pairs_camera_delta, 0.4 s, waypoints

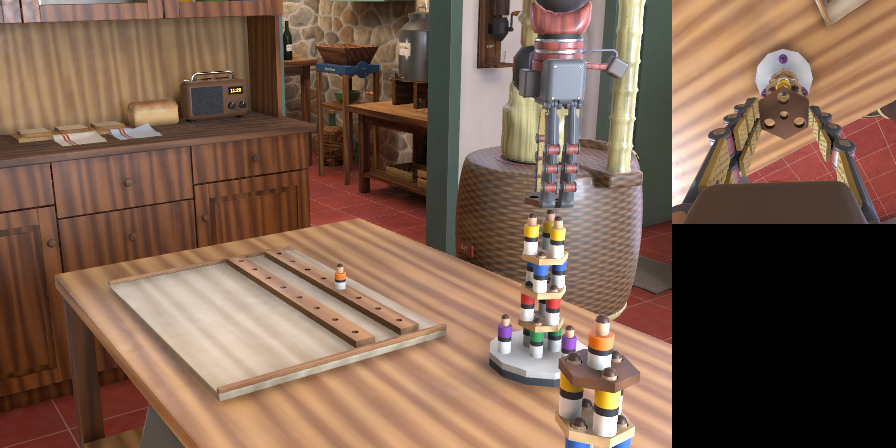R 299 -52 1120, 1 96 28, -4 -28 96, 57. Base. Camera 537, -2 -96 -28

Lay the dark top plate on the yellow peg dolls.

position x=+0 y=+18 z=+5 rotation rx=+0.1 ry=+0.0 rz=+0.0 grip=-9 | base forward=+0 left=+0 turn_left=+0.0
